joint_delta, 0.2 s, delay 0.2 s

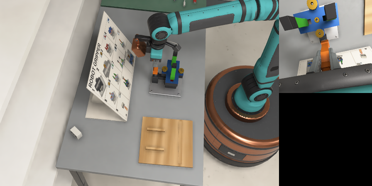R joints 10 1 96 0 83 16, 657 -101 989, 1 0 -100, 43 90 0, 20. Camera 1012 660 2082, -18 -49 -85, -95 32 2

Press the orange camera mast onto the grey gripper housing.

R507497510497496500480
